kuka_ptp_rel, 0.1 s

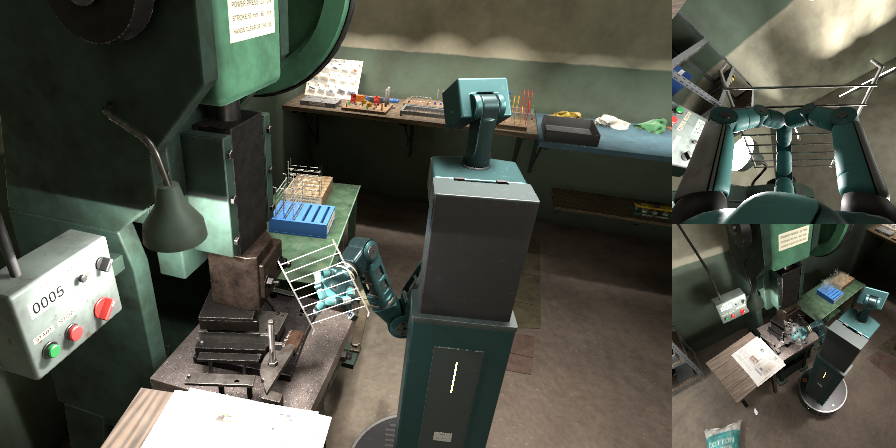R joints -101 16 143 48 -97 -46, -201 317 1090, -96 14 25, 14 -50 85, 1, tips 0 -8 137, 8 4 137, -9 5 137. Torso joints 545. Base. Camera -1059 192 1754, 87 10 -47, 13 -99 3

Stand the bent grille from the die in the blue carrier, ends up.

PTP_REL {A1 -0.07, A2 0.01, A3 -0.01, A4 -0.07, A5 0.00, A6 0.01}
GRIP(0.0)
SET_base({forward 21.4, left 0.0, turn_left -0.02})
